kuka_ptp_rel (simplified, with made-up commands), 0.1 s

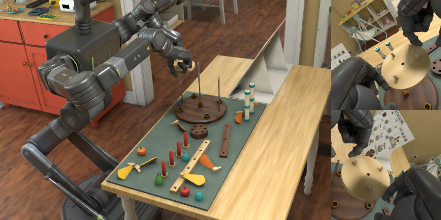R joints 110 34 -81 108 99 -59 18, 439 19 260, -4 14 -99, 48 87 11, 13, tips 15 27 125, 15 66 126, 6 43 74, -10 40 66, -22 39 60. L joints 129 44 -86 140 83 -97 106, 362 126 260, 10 -6 -99, -98 -17 -9, 13, tips 15 -27 124, 15 -66 125, 6 -44 74, -10 -40 66, -21 -39 60. Torso joints 212. Base. Camera 1084 -1247 955, -42 74 -52, 89 45 -8

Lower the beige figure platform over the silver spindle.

R: GRIP(14.9)
L: PTP_REL {A1 0.01, A2 -0.14, A3 -0.05, A4 0.04, A5 -0.13, A6 -0.11, A7 0.34}
L: GRIP(15.9)
